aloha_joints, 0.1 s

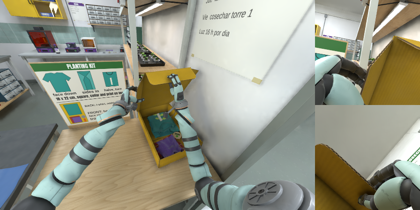R joints 23 12 17 112 -20 22 22, 531 -314 1210, 94 3 34, -34 6 94, 0, tips 12 40 103, 16 50 103, 2 50 104. L joints 60 5 -37 90 9 -47 106, 566 -180 1137, 32 -89 -33, -87 -14 -46, 44, tips 13 -11 104, 18 -69 105, 4 -66 105. Torso joints 259. Base. Head -27 30. Camera 131 -42 1403, 71 -39 -58, -45 -89 5
[1.055, 0.083, -0.651, 1.567, 0.164, -0.817, 1.858, 0.55, 0.013, -0.011, 0.104, 0.018, -0.069, 0.105, 0.004, -0.066, 0.105, 0.393, 0.211, 0.301, 1.949, -0.346, 0.387, 0.376, 0.00, 0.012, 0.040, 0.103, 0.016, 0.050, 0.103, 0.002, 0.050, 0.104, 0.259, 0.000, 0.000, 0.000, -0.469, 0.525]

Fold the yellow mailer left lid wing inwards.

[1.049, 0.063, -0.656, 1.565, 0.140, -0.822, 1.861, 0.51, 0.013, -0.011, 0.104, 0.018, -0.062, 0.105, 0.004, -0.067, 0.105, 0.398, 0.209, 0.297, 1.945, -0.348, 0.384, 0.375, 0.00, 0.016, 0.056, 0.095, 0.017, 0.042, 0.100, 0.004, 0.039, 0.099, 0.259, 0.000, 0.000, 0.000, -0.468, 0.525]
